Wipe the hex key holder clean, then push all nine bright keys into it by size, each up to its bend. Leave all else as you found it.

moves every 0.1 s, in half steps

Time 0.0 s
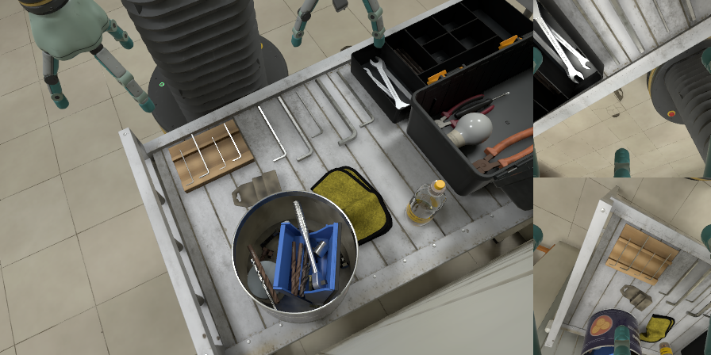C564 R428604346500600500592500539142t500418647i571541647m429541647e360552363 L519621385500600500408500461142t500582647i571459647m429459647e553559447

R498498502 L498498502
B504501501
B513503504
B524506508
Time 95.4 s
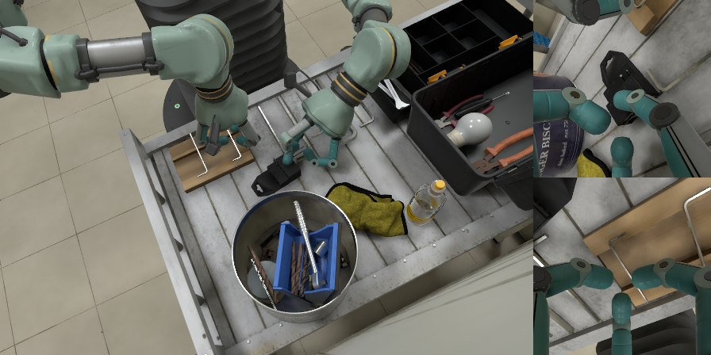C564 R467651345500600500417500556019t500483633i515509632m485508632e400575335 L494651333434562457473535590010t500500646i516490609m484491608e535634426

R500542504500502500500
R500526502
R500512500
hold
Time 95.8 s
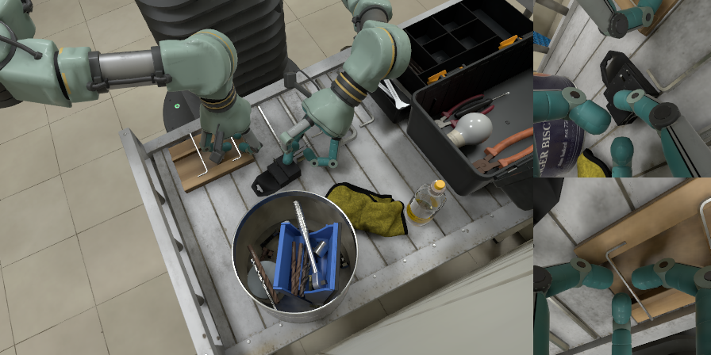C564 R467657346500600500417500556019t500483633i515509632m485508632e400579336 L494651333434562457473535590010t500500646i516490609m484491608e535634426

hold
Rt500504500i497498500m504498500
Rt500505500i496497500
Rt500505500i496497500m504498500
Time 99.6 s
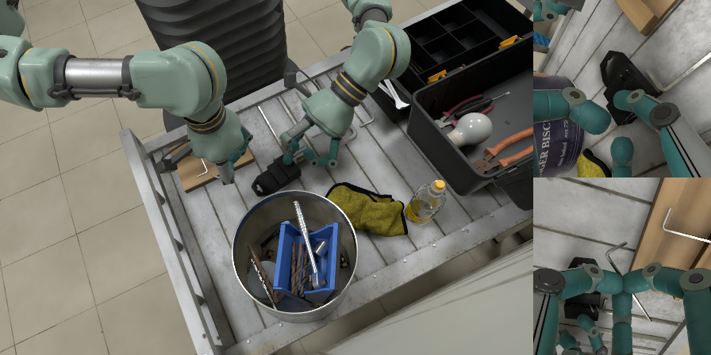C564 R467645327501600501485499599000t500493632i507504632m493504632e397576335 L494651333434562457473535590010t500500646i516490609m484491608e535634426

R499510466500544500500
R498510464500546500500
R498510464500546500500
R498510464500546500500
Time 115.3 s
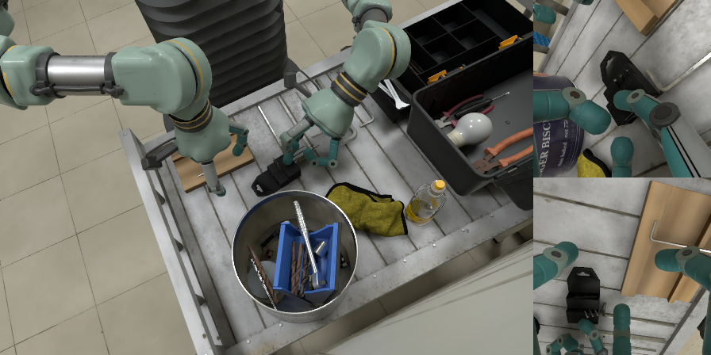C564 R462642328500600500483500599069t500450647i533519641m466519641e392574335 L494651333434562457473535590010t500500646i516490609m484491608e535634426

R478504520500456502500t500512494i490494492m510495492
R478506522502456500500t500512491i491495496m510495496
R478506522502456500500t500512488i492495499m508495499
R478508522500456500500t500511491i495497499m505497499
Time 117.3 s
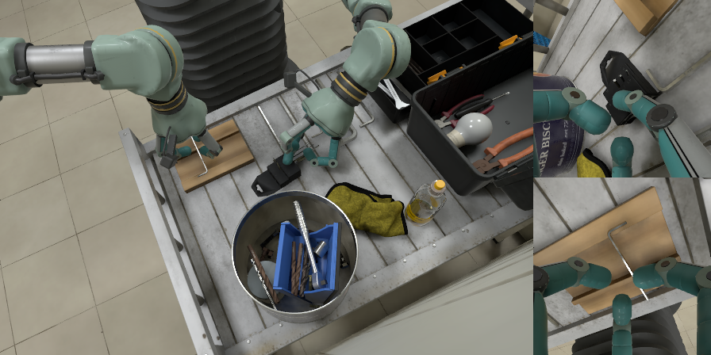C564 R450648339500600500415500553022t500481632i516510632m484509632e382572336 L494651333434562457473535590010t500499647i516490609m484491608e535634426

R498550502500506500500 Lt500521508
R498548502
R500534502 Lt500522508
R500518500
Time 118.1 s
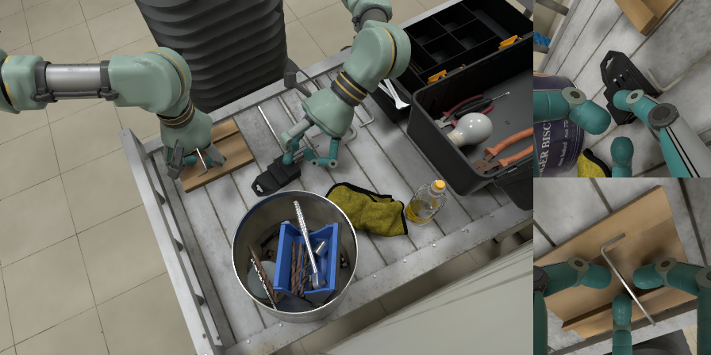C564 R450657339500600500417500556022t500481632i516510632m484509632e383578336 L494651333434562457473535590010t500499647i516490609m484491608e535634426

hold
Rt500505500i496498500
Rt500504500i496498500m504498500
Rt500504500i496498500
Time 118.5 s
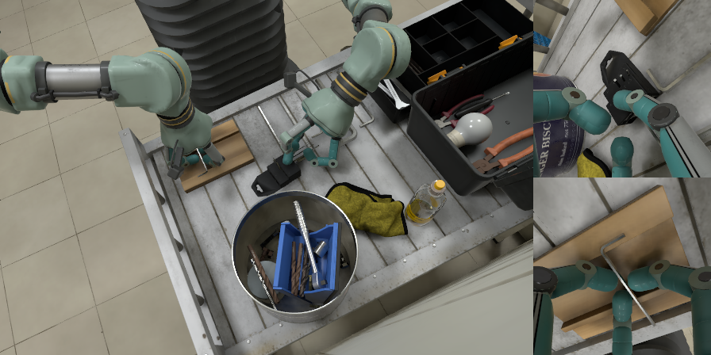C564 R450657339500600500417500556010t500488632i512507632m488507632e383578336 L494651333434562457473535590010t500499647i516490609m484491608e535634426

Rt500504500i496497500m504498500
Rt500504500i496497500m504498500
Rt500504500i496497500m504498500
Rt500504500i501500500m504498500
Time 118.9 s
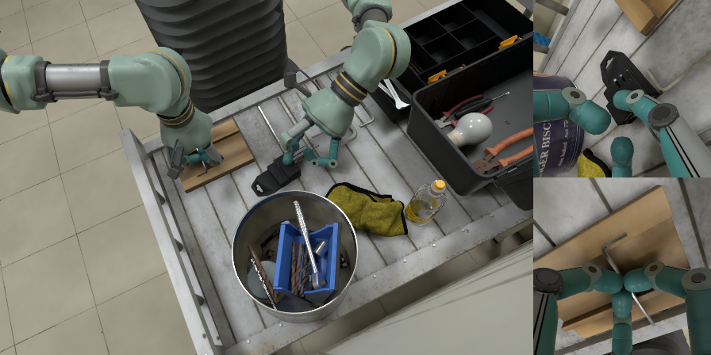C564 R450657339500600500417500556003t500492633i509505634m492505633e383578336 L494651333434562457473535590010t500499647i516490609m484491608e535634426

Rt500505500i501500499m504498500 Lt500522508
Rt500501499i498499498m501499499
Rt500503497i493496496m504497496
R500496502
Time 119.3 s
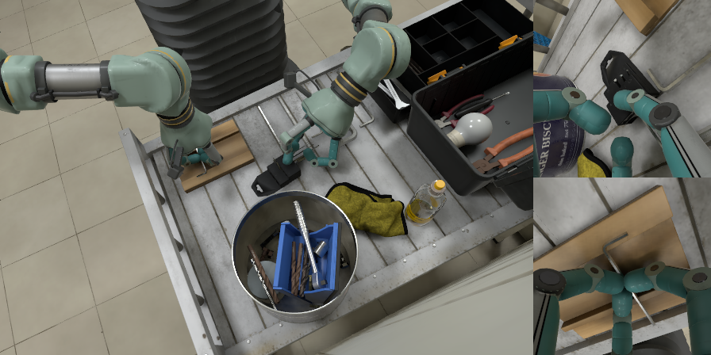C564 R450657339500600500417500556001t500493632i509505633m493504633e383578336 L494651333434562457473535590010t500500646i516490609m484491608e535634426

R500492502
R500482502 Lt500521508
R500470500i495497497
R500458500
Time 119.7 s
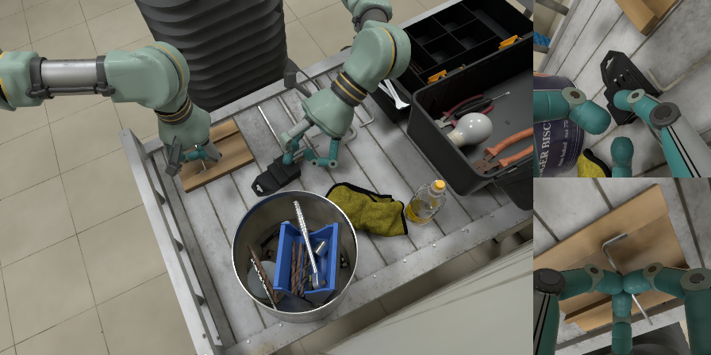C564 R450654340500600500417500556000t500493632i508504632m493504632e382577336 L494651333434562457473535590010t500500646i516490609m484491608e535634426

R500454500
R500462500
hold
R500490500502500502500
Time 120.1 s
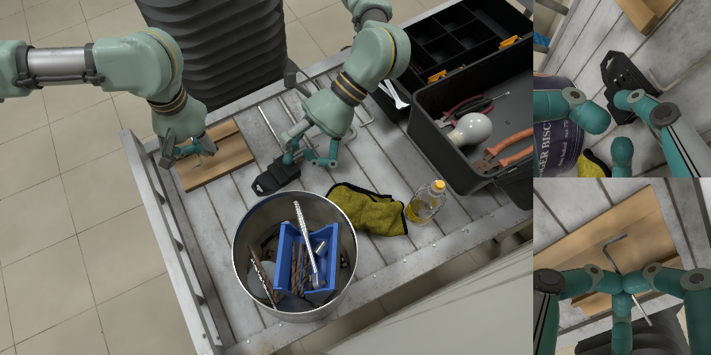C564 R450648340500600500417500556000t500493632i507504632m493504632e381573336 L494651333434562457473535590010t500500646i516490609m484491608e535634426

Lt500520508
hold
hold
R504498498500506500500
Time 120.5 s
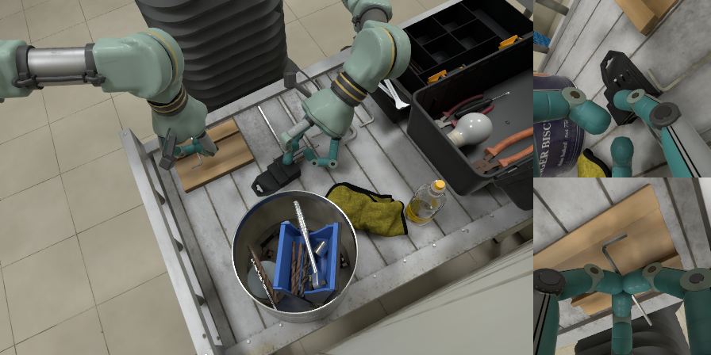C564 R450648339500600501417499556000t500493632i507504632m493504632e382573336 L494651333434562457473535590010t500500646i516490609m484491608e535634426

R505496491500514498500
R511494485500526498500
R514492476500536498500
R517490474500542498500
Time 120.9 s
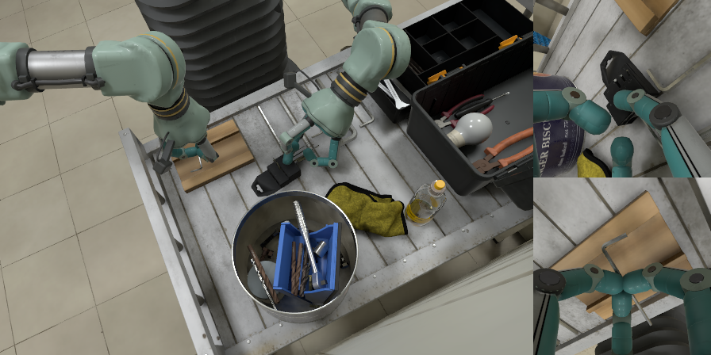C564 R452647336501600501427500569000t500493632i507504632m493504632e382573336 L494651333434562457473535590010t500500646i516490609m484491608e535634426

R517490470500544498500
R517490470500546498500
R517490470498546498500
R517490472498546498500 Lt500519508
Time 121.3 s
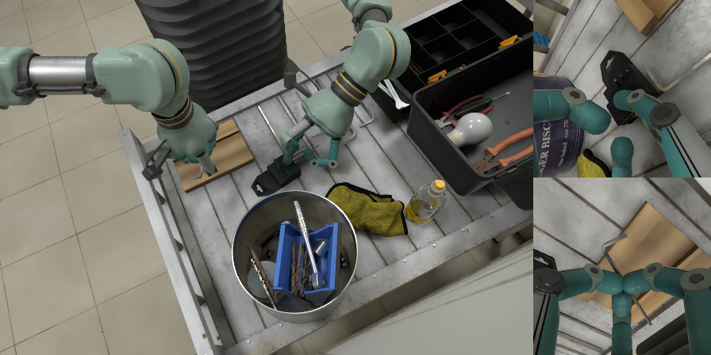C564 R455646331502600500449501586000t500493632i507504632m493504632e384574336 L494651333434562457473535590010t500500646i516490609m484491608e535634426

R517490472500544498500
R517490470500544498500
R517492470500544498500
R519496470500546498500
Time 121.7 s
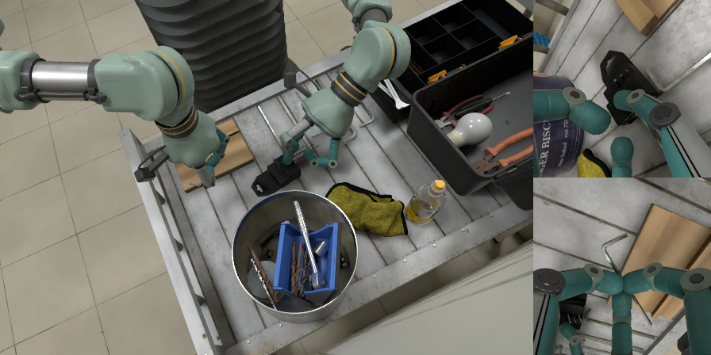C564 R458644326503600499474502597000t500493632i507504632m493504632e387575336 L494651333434562457473535590010t500500646i516490609m484491608e535634426

R519502470500546498500
R519506468500546498500
R519508468500544498500
R519510468500544498500
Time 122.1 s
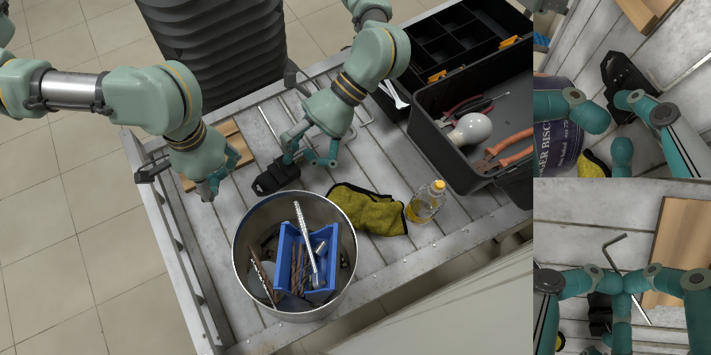C564 R461646320504600499502501600000t500493632i507504632m493504632e390577335 L494651333434562457473535590010t500500646i516490609m484491608e535634426

R519512468498544498500
R519510468498546498500
R521510468500546498500
R521512472500542498500
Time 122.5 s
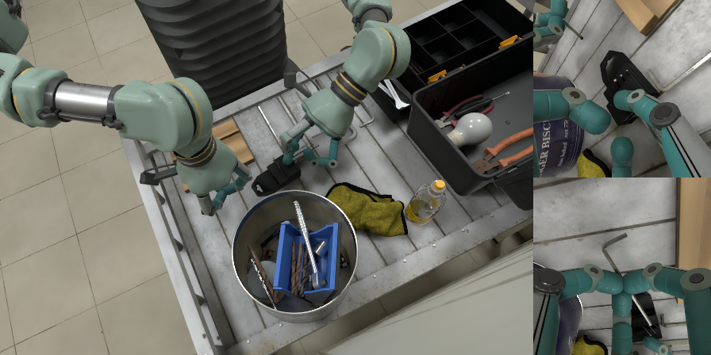C564 R465648314504600497530501595000t500493632i507504632m493504632e395580336 L494651333434562457473535590010t500500646i516490609m484491608e535634426

R522516478500536498500
R525524491498526498500
R526532501 Lt500518508
R523530510500506500500
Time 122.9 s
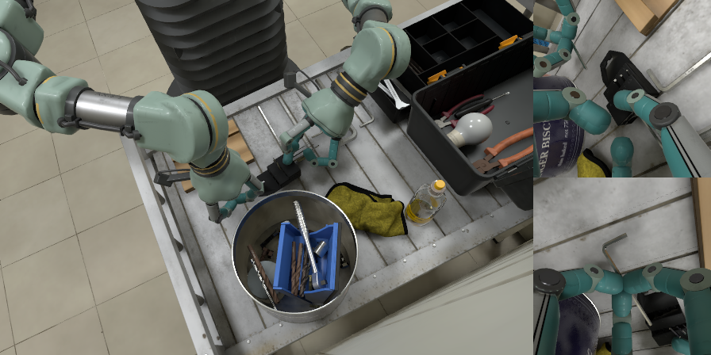C564 R469653313505600496543501590000t500493632i507504632m493504632e400584336 L494651333434562457473535590010t500500646i516490609m484491608e535634426

R517522508500502500500
R509512507
hold
Lt500519508
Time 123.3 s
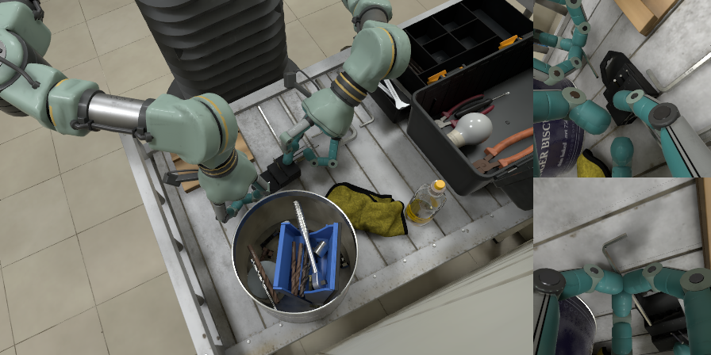C564 R471655314505600496544501590000t500493632i507504632m493504632e402586337 L494651333434562457473535590010t500499646i516490609m484491608e535634426

hold
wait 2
R511500511500496500500
R524502520500494502500
R528502523498494502500
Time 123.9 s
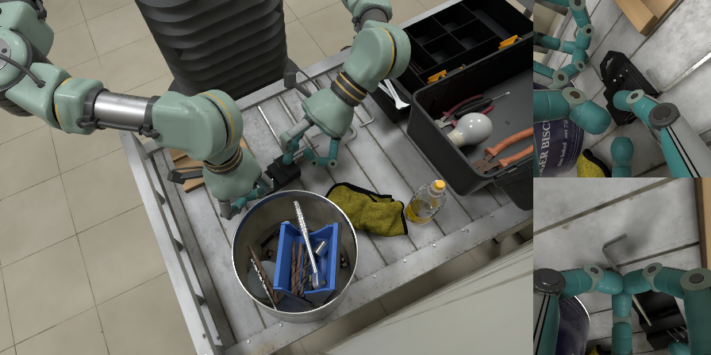C564 R473655316504600497542501591000t500493632i507504632m493504632e403586337 L494651333434562457473535590010t500499646i516490609m484491608e535634426

R524502518498496502500
R517500512
R511500507
R506500503 Lt500520508
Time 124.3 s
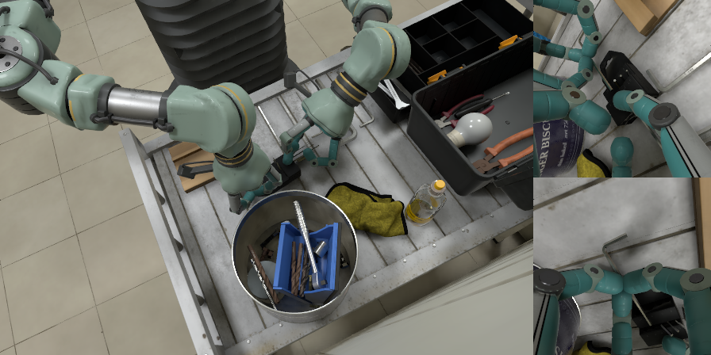C564 R476656318504600496541502591000t500493632i507504632m493504632e407586337 L494651333434562457473535590010t500499646i516490609m484491608e535634426

hold
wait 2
R500500504
R502500504
R505500506
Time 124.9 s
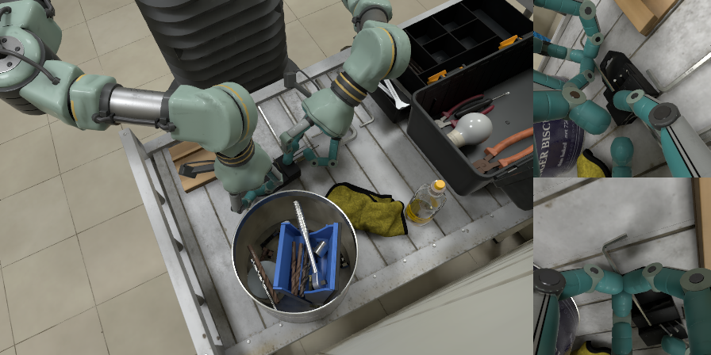C564 R477656318504600496541502591000t500493632i507504632m493504632e407587337 L494651333434562457473535590010t500499646i516490609m484491608e535634426

hold
R504498504
R504498504
R504498504
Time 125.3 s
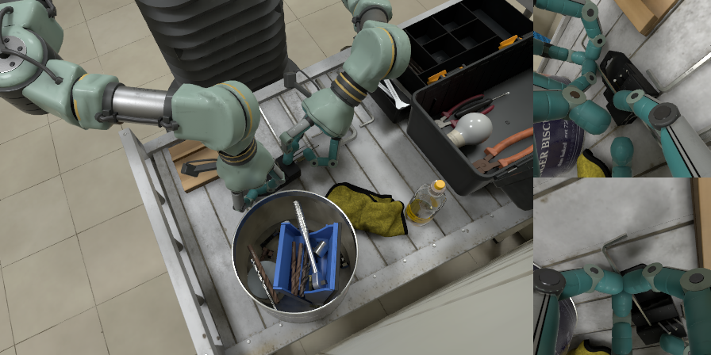C564 R478656319504600496540502591000t500493632i507504632m493504632e408587338 L494651333434562457473535590010t500499646i516490609m484491608e535634426

R504498504
hold
Lt500520509
hold
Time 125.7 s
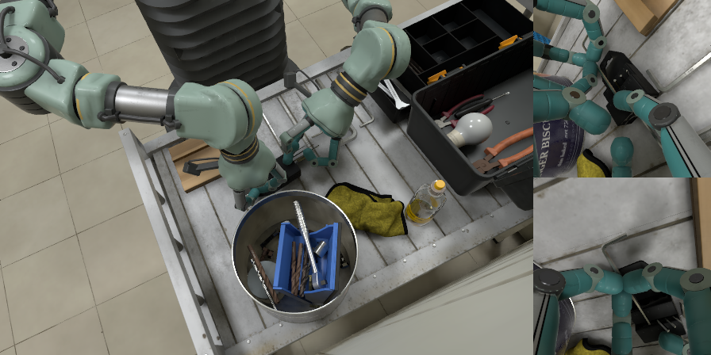C564 R478656319504600496540502591000t500493632i507504632m493504632e408587338 L494651333434562457473535590010t500499646i516490609m484491608e535634426

hold
R502500502
R507500505 Lt500521508
R513500509
R517498512 Lt500522508
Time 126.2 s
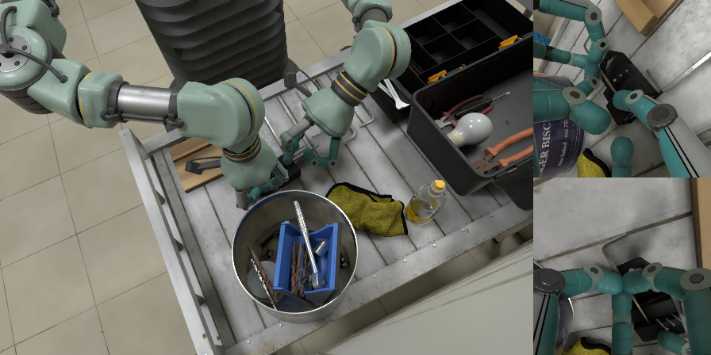C564 R479656320504600496541502591000t500493632i507504632m493504632e409587338 L494651333434562457473535590010t500499647i516490609m484491608e535634426

R517498512
R515498511 Lt500521508
R509498505t500500499i498499498m502499498 Lt500521508
Rt500494499i503502499m497502499
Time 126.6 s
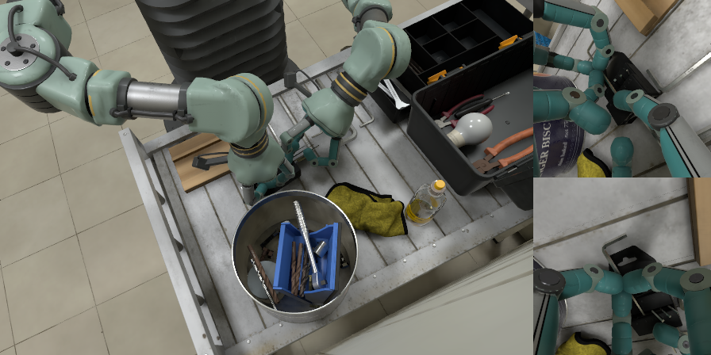C564 R482656322504600496541502591000t500493632i507504632m493504632e412587338 L494651333434562457473535590010t500499646i516490609m484491608e535634426

Rt500491501i507504500m493504500
Rt500491501i508505501m492505501
Ri505503501m494504501
Rt500498500m498502501
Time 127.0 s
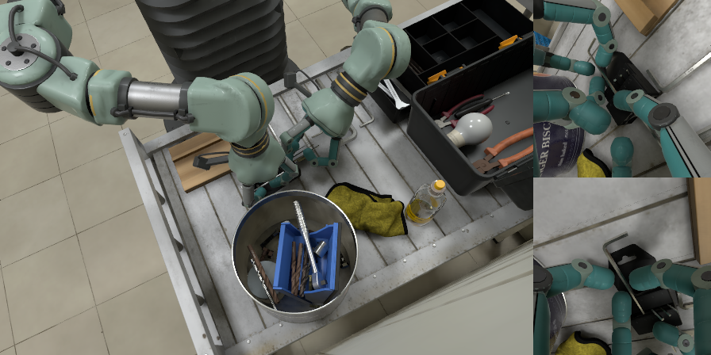C564 R482656322504600496541502591018t500483633i514508632m485508633e412587338 L494651333434562457473535590010t500499646i516490609m484491608e535634426

Rm500501500
hold
R498490500
R496480500
R487468495501502494500
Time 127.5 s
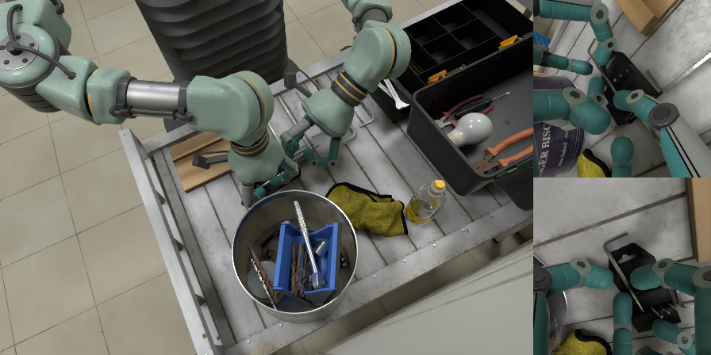C564 R482655322504600496540502591018t500483633i515508632m485509633e412586338 L494651333434562457473535590010t500500646i516490609m484491608e535634426

R473464487503504488500
R451466475506508477500
R436474468507510471500 Lt500521508
R439484470507510471500
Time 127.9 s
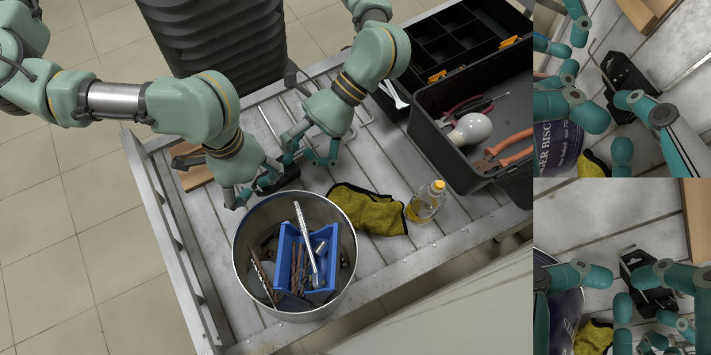C564 R476649318515599498544495590018t500483633i515508632m485509633e399586337 L494651333434562457473535590010t500500646i516490609m484491608e535634426

R453490477506506477500
R475494488503504488500
R489496495501502494500
hold
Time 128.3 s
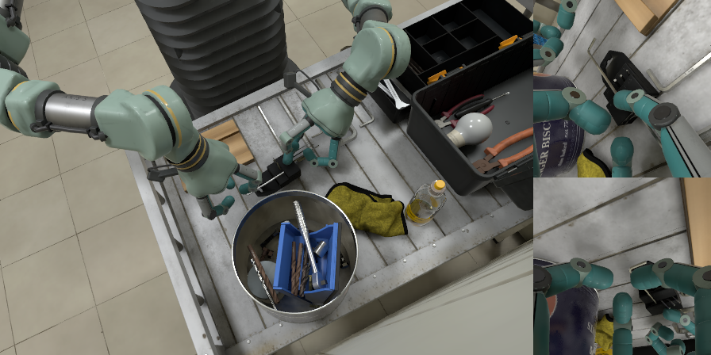C564 R470648315525597500546489588018t500483633i515508632m485509633e389588337 L494651333434562457473535590010t500500646i516490609m484491608e535634426

hold
hold
Rt500503501i500500502m500499502
Rt500514505i502503511m497501511
Rt500531505i501504518m497501518
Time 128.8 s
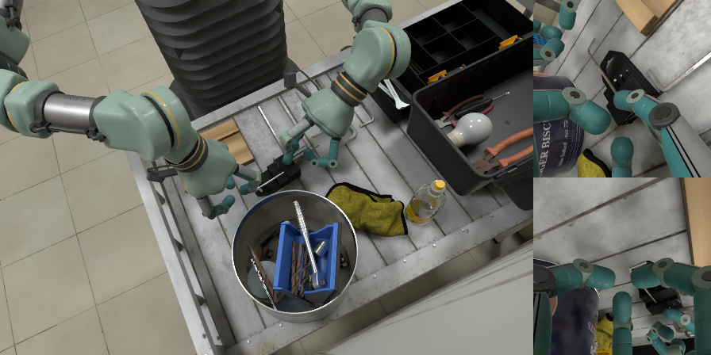C564 R470648315525597500546488588017t500487635i516509636m484509637e388588337 L494651333434562457473535590010t500500646i516490609m484491608e535634426

Rt500542498i499503519m497501519
Rt500536492i499503512m503498511
Ri494499504
Rt500508495i495498500m504497500
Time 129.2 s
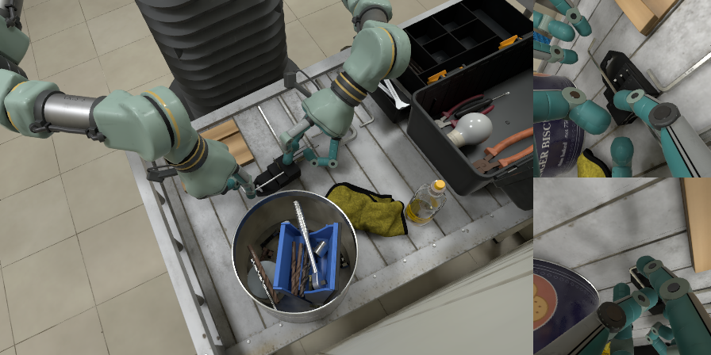C564 R470648315525597500546488588033t500530633i517514656m482510655e388588337 L494651333434562457473535590010t500500646i516490609m484491608e535634426

Rt500501500i495497499m503498499
Rt500494504i496496492m507496491
Rt500478513i497495476m504498476
Rt500472515i504498460m499501461
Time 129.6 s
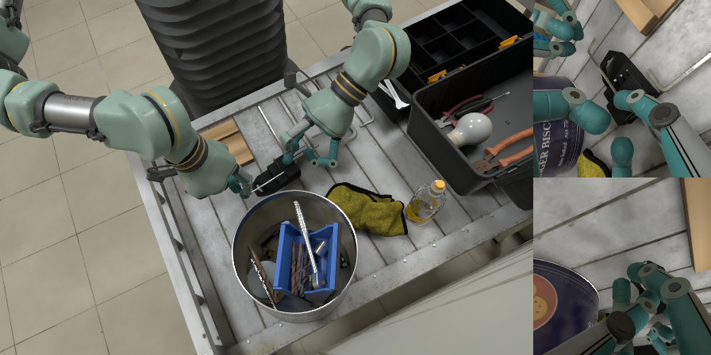C564 R470648315525597500546488588014t500526637i507507646m492504645e388588337 L494651333434562457473535590010t500500646i516490609m484491608e535634426

Rt500475510i508501466m492505463
Rt500483507i505504478m495505479
Rt500490505i502503488m498504489
Rt500495502i502502494m498502497
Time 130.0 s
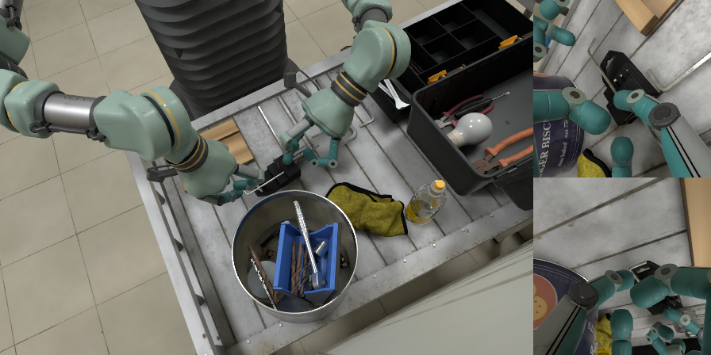C564 R470648315525597500546488588009t500504646i515508612m485508611e388588337 L494651333434562457473535590010t500500646i516490609m484491608e535634426

Rt500496501m499501497
R500504502
R500516502
R502526504
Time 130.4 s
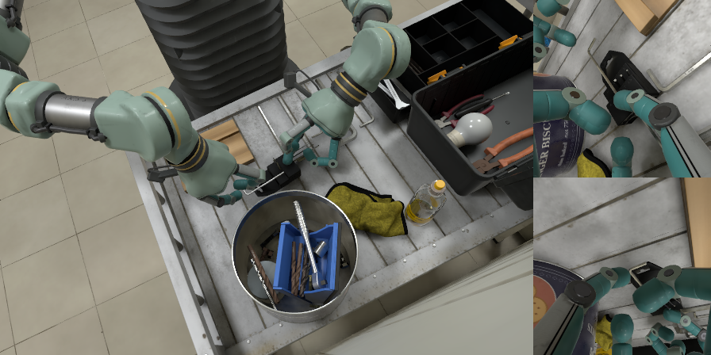C564 R470649315525597500546488588009t500500647i516510608m484509608e388589337 L494651333434562457473535590010t500500646i516490609m484491608e535634426

R502532504
R504526504500498500500
R506516503502498500500 Lt500520508
R511506507508498497500
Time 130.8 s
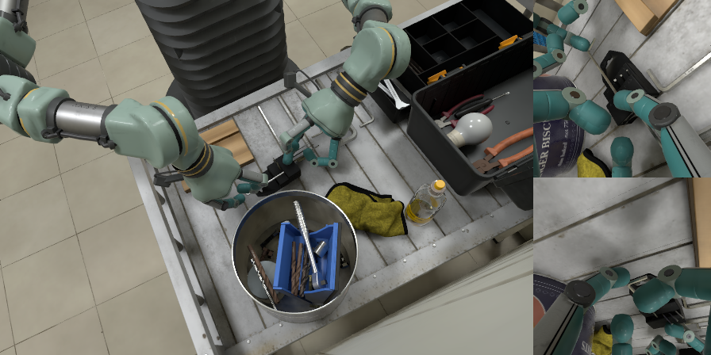C564 R470654316525597500545488588009t500500647i516510608m484509608e389592338 L494651333434562457473535590010t500500646i516490609m484491608e535634426

R519500512513500493500
R528498517517500490500
R534498521521498488500
R538500522523498488500t500501499
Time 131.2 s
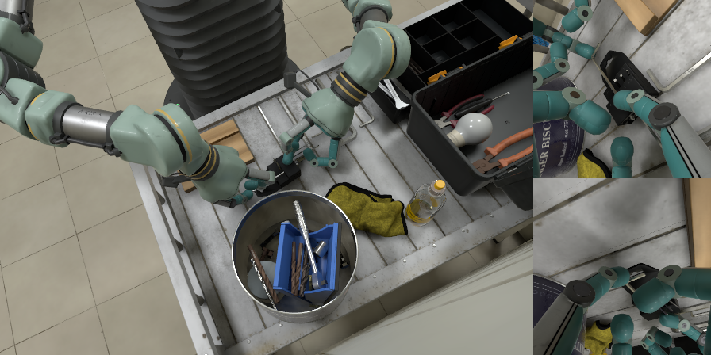C564 R475654318530595510544477587010t500499647i516510608m484509608e392594338 L494651333434562457473535590010t500500646i516490609m484491608e535634426

R538500522523498488500
R534498521521500490500
R526498517517500492500
R512504515510500495500t500502500
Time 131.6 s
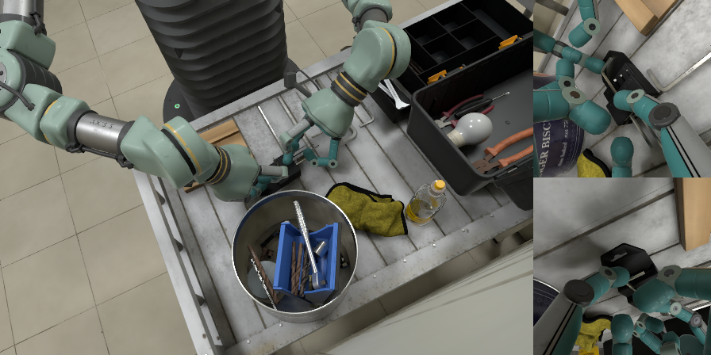C564 R481654322535591522542464583010t500499647i516510608m484509608e396596339 L494651333434562457473535590010t500500646i516490609m484491608e535634426

R495510515502500498500
R492514517t500503499
R500510516500500500500
R507500513502500500500
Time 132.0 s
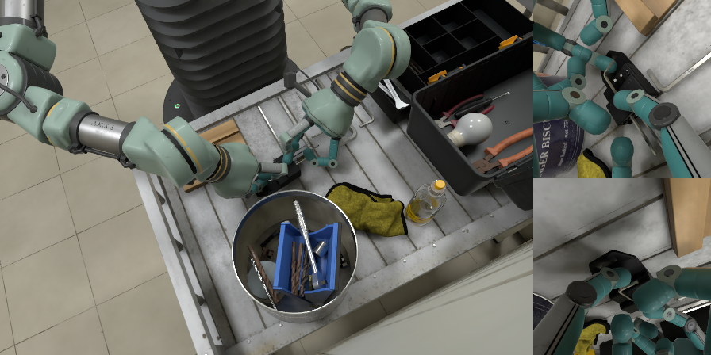C564 R480656325536590523541462583009t500501647i516510608m484509608e395598340 L494651333434562457473535590010t500500646i516490609m484491608e535634426

R507490511
R503482508
R500478502t500499500
R493482495498500500500
